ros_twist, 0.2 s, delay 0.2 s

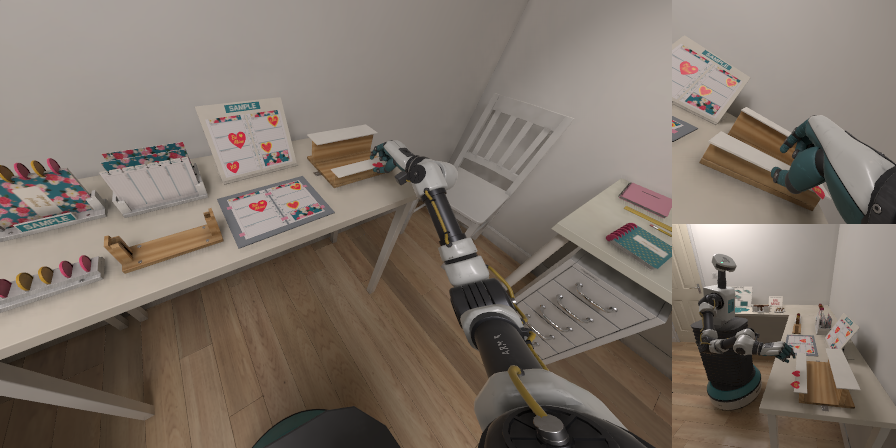R 704 -470 881, 66 15 -74, 74 2 67, 13, tips 15 27 124, 15 67 126, 7 43 74, -10 40 66, -22 39 60. Base. Head -26 34. Camera 177 -43 1262, 60 -36 -71, -43 -90 9

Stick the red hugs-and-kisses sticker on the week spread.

twist: {linear: {x: 0.007, y: -0.173, z: -0.034}, angular: {x: -0.11, y: -0.35, z: -0.24}}
gripper: {position: 0.013}
thumb: {thumb_x: 0.000, thumb_y: 0.000, thumb_z: 0.000}
index: {index_x: 0.000, index_y: 0.000, index_z: 0.000}
middle: {middle_x: 0.000, middle_y: 0.000, middle_z: 0.000}
ring: {ring_x: 0.000, ring_y: 0.000, ring_z: 0.000}
little: {little_x: 0.000, little_y: 0.000, little_z: 0.000}
cmd_vel: {linear: {x: 0.000, y: 0.000}, angular: {z: 0.00}}
head: {pan: 0.00, tilt: 0.00}
